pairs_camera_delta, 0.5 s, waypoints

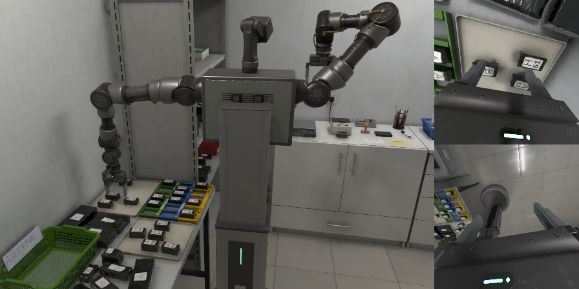R 478 -293 1628, 1 93 37, 99 5 -15, 110. L -510 246 1785, 1 93 37, -98 -7 20, 86. Base. Camera 1729, -1 -93 -37

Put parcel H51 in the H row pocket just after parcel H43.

R: position x=+0 y=+0 z=+0 | L: position x=-66 y=+12 z=+10 rotation rx=+0.0 ry=-0.1 rz=+0.2 | base forward=+0 left=+0 turn_left=+0.0
